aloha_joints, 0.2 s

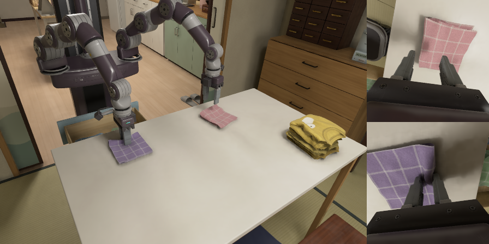R joints -18 60 -4 81 -1 42 -73, 544 -36 795, 3 0 -100, -100 -2 -3, 24. L joints 24 52 -2 80 1 47 -100, 526 400 861, 5 2 -100, 97 25 5, 53. Torso joints 631. Base. Camera 1327 -280 1420, -69 46 -56, 53 85 4
[0.427, 0.899, -0.042, 1.403, 0.009, 0.826, -1.752, 0.56, -0.310, 1.055, -0.076, 1.405, -0.019, 0.730, -1.271, 0.26, 0.631, 0.000, 0.000, 0.000]

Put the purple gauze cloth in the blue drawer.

[0.427, 0.900, -0.042, 1.401, 0.009, 0.828, -1.751, 0.56, -0.308, 1.069, -0.078, 1.388, -0.019, 0.737, -1.272, 0.15, 0.630, 0.000, 0.000, 0.000]
